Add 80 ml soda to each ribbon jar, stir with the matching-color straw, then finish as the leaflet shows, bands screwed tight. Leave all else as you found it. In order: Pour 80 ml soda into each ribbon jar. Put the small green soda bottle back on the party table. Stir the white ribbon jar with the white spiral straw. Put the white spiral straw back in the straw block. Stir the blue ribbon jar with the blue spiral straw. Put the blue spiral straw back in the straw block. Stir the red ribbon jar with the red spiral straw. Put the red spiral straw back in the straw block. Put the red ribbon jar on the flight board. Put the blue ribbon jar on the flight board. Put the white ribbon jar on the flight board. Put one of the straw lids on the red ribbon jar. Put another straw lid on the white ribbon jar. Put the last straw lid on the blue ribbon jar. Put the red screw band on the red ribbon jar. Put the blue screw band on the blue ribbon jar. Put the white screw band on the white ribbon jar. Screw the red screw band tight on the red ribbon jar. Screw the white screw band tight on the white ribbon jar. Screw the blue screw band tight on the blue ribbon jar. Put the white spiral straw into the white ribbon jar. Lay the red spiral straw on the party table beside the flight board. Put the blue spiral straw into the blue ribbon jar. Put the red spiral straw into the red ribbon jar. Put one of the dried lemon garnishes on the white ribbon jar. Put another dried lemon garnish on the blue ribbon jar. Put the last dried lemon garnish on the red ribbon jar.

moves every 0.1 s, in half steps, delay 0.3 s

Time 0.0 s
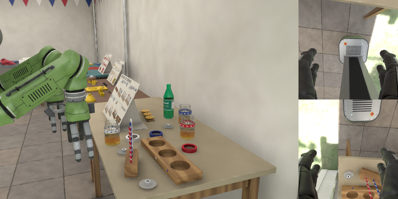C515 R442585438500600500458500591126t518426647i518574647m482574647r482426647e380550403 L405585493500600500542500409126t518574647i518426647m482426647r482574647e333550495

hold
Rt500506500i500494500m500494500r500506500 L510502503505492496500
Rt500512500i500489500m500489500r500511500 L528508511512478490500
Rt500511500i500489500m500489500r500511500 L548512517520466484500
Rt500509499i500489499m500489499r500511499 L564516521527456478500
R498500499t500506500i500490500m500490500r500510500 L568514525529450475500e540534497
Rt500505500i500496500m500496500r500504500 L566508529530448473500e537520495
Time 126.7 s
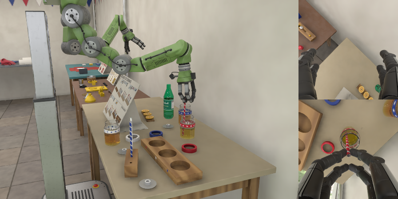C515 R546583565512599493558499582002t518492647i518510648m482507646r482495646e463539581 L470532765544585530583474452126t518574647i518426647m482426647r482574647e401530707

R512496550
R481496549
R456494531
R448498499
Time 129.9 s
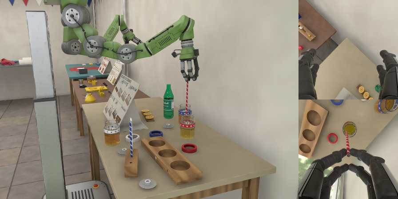C515 R546554562512599492558499581002t519491647i518510648m482507646r482495646e470525579 L470532765544585530583474452126t518574647i518426647m482426647r482574647e400530707

R432512416501508503500
R435512418499506502500
R435512418500506500500
R435512418500508500500
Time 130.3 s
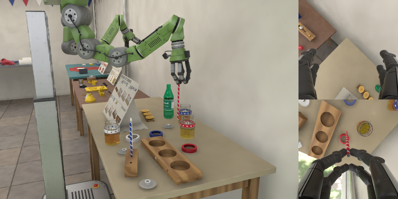C515 R533555545513599493563498578002t519491647i518510648m482507646r482495646e461528572 L470532764544585530583474451126t518574647i518426647m482426647r482574647e401530707

R435512418500508500500
R433512417499506502500
R433510417500506500500
R433510417500508500500
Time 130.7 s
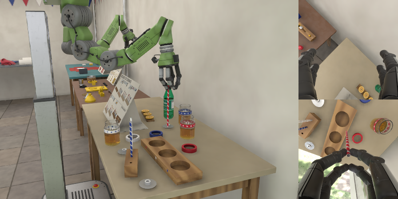C515 R519558527513599493567497575002t519491647i518510648m482507646r482495646e452532565 L470532765544585530583474452126t518574647i518426647m482426647r482574647e401530707

R433510417500508500500
R435510418500506500500
R435512418500508500500
R435512418500508500500t499507497i501488495
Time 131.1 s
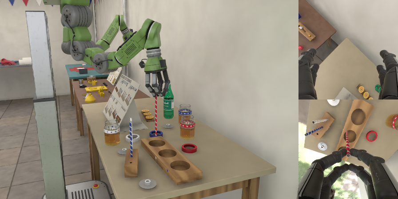C515 R505561508512599493570497571002t519491647i518510648m482507646r482495646e445534558 L470532764544585530583474451126t518574647i518426647m482426647r482574647e401530707

R434510419500506500500i501488495
R435510422498506499500i502488495
R441514428498508499500i502488495
R461522454i502488495
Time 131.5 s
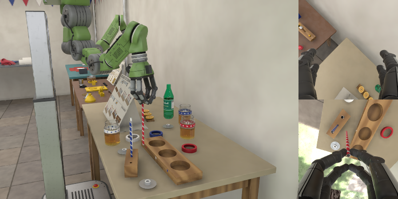C515 R491564490512599493574496567002t518491647i518510648m482507646r482495646e440534550 L470532764544585530583474451126t518574647i518426647m482426647r482574647e401530707

R481526481i502488495
R493516496i502488495
Ri501488495
Ri501488495
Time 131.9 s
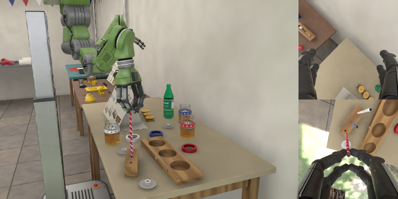C515 R481568477512599493576495564002t518491647i518510648m482507646r482495646e436534543 L470532764544585530583474451126t518574647i518426647m482426647r482574647e401530707

Ri501488495
R497498501i501488495
Ri501488495
Ri501488495
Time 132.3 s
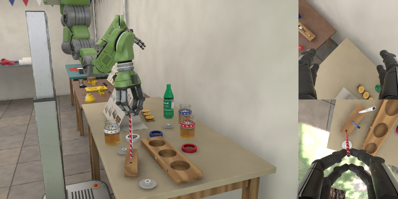C515 R481569477512599492576496564002t518491647i518510648m482507646r482495646e435535543 L470532765544585530583474452126t518574647i518426647m482426647r482574647e401530707

R496498503i501488495
Ri501488495
Ri501488495
Ri501488495
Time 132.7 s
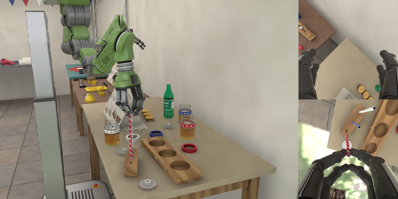C515 R481569477512599492577496564002t518491647i518510648m482507646r482495646e435535543 L470532764544585530583474451126t518574647i518426647m482426647r482574647e401530707

Ri501488495
R497500501i501488495
R497506501i501488495
R496512503i501488495
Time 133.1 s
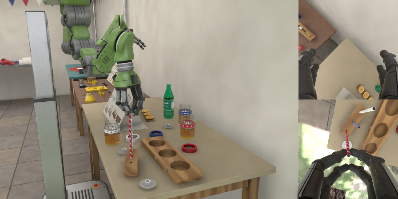C515 R481569477512599492576496564002t518491647i518510648m482507646r482495646e435535543 L470532764544585530583474452126t518574647i518426647m482426647r482574647e401530707

R498516504
R498516504
R497512501
R497506501
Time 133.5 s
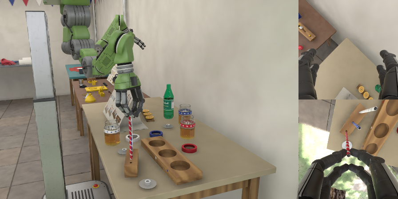C515 R481572477512599492576496564002t518491647i518510648m482507646r482495646e435536543 L470532764544585530583474451126t518574647i518426647m482426647r482574647e401530707

hold
hold
hold
R496498503
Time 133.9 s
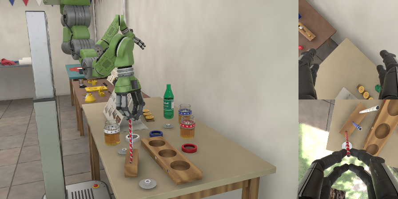C515 R481574477512599492576496564002t518491647i518510648m482507646r482495646e435538544 L470532764544585530583474451126t518574647i518426647m482426647r482574647e401530707

R495498504
hold
hold
hold
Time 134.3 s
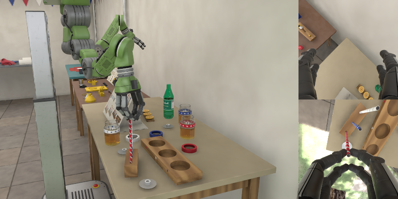C515 R481574477512599492576496564002t518491647i518510648m482507646r482495646e435538544 L470532764544585530583474451126t518574647i518426647m482426647r482574647e401530707

hold
R497498501
R497502501
R497506501
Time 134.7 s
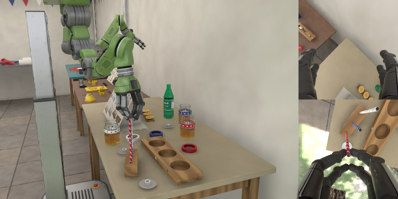C515 R481574477512599492576496564002t518491647i518510648m482507646r482495646e435538544 L470532764544585530583474451126t518574647i518426647m482426647r482574647e401530707

hold
hold
hold
R496508500
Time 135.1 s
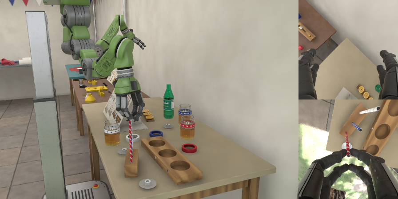C515 R481575477512599492576496564002t518491647i518510648m482507646r482495646e435538544 L470532764544585530583474451126t518574647i518426647m482426647r482574647e401530707

R496518500
R497528501
R497534501
R496534500
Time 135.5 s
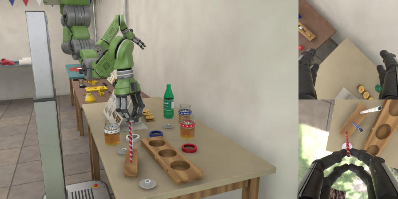C515 R480577477512599492577496564002t518491647i518510648m482507646r482495646e434539544 L470532764544585530583474451126t518574647i518426647m482426647r482574647e401530707

R494526499
R494514499
hold
hold
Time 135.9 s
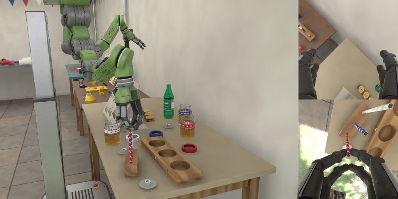C515 R480584477512599492576496564002t518491647i518510648m482507646r482495646e434541545 L470532764544585530583474451126t518574647i518426647m482426647r482574647e401530707

hold
hold
Rt500505498i501491496m500495498r500505498
Rt500502499i500497499m500498499r500502499
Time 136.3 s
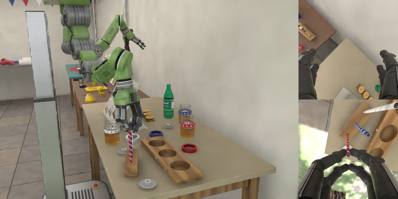C515 R480585477512599492576496564002t518491647i518510648m482507646r482495646e433542546 L470532764544585530583474451126t518574647i518426647m482426647r482574647e401530707

Rt500499500i500501500m500501500r500499500
Rt500499500m500501500r500499500
Rt500498500i500502500m500502500r500498500
Rt500498500i500502500m500503500r500497500
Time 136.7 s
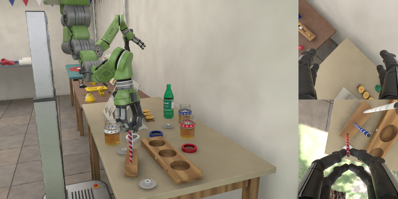C515 R480585477512599492576496564004t518491647i518510648m482507646r482494646e433542546 L470532764544585530583474451126t518574647i518426647m482426647r482574647e401530707

Rt500495500i500505500m500506500r500493500
Rt500490499i500510499m500511500r500488500
Rt500486499i500514499m500516500r500484500
Rt501484499i500516499m500519500r500481500
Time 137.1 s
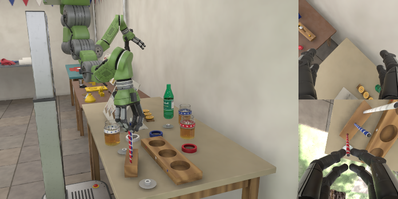C515 R480585477512599492576496564008t518488647i518512648m482510646r482492646e433542546 L470532764544585530583474451126t518574647i518426647m482426647r482574647e401530707

Rt501483500i500518500m500520501r500480501
Rt500482500i500518499m500520500r500480500
Rt500484500i500517500m500517500r500483500
hold
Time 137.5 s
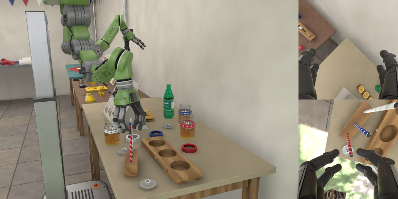C515 R480585477512599492576496564039t518472646i518527647m482527646r482474646e433542546 L470532764544585530583474451126t518574647i518426647m482426647r482574647e401530707

Rr500494500
hold
hold
hold
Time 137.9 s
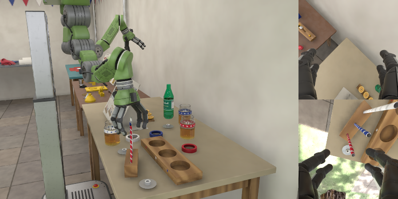C515 R480585477512599492576496564075t518454646i518545647m482545646r482455647e433542546 L470532764544585530583474451126t518574647i518426647m482426647r482574647e401530707

R498494504
R502476505
R509456514500498500500
R532454538498494499500
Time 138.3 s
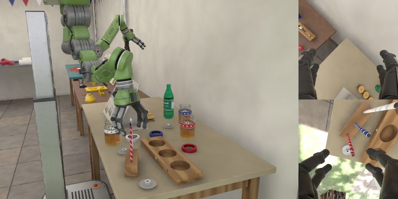C515 R480585477512599492577496564077t518454646i518546647m482546646r482454647e433542546 L470532764544585530583474451126t518574647i518426647m482426647r482574647e401530707

R557464562498490499500
R570468576498488499500
R575470581496486498500
R575470581496486498500
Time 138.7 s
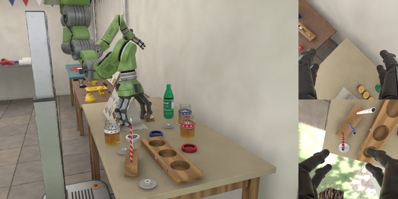C515 R485577482513599491575496567077t518454646i518546647m482546646r482454647e435541547 L470532764544585530583474452126t518574647i518426647m482426647r482574647e401530707

R571474579498486499500
R569480580498488499500
R565492582498490499500
R560506582497492501500
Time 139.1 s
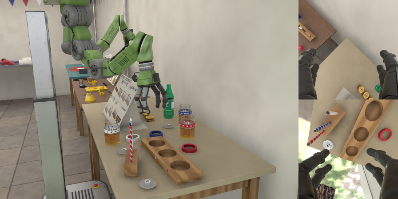C515 R502571500514598490568498574077t518454646i518546647m482546646r482454647e441540554 L470532765544585530583474452126t518574647i518426647m482426647r482574647e401530707

R555520584496496503500
R550534585495498504500
R545546585497498505500
R542552586499496506500
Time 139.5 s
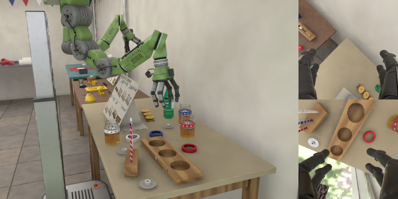C515 R517571517514598489562500578077t518454646i518546647m482546646r482454647e447540561 L470532764544585530583474452126t518574647i518426647m482426647r482574647e401530707

R541552588499494506500
R544548587501488507500
R546546588507482508500
R548540589511476508500
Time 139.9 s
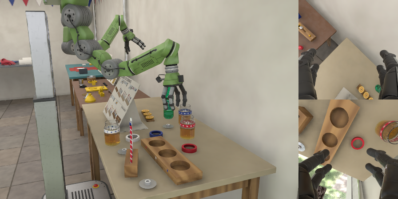C515 R527582536509599487560505579077t518454646i518546647m482546646r482454647e452543570 L470532765544585530583474452126t518574647i518426647m482426647r482574647e401530707

R549534587512474507500
R543528577512476507500
R534522564512478504500
R522514544508484502500
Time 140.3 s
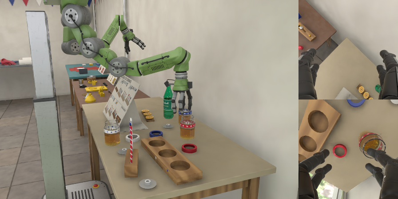C515 R538592555503600492548505588077t518454646i518546647m482546646r482454647e460541576 L470532765544585530583474452126t518574647i518426647m482426647r482574647e401530707

R512506524506490501500
R503502511
R499498502
hold
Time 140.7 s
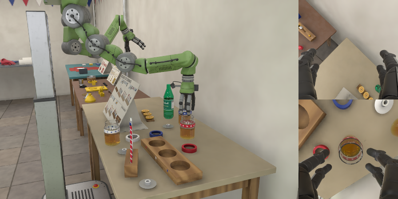C515 R545597568500600499535501594077t518454646i518546647m482546646r482454647e468536580 L470532765544585530583474451126t518574647i518426647m482426647r482574647e400530707

hold
R498510499t500503500i500498500m500497500r500503500
R498524499t500505500i500496500m500495500r500505500
R498536499t500505500m500495500
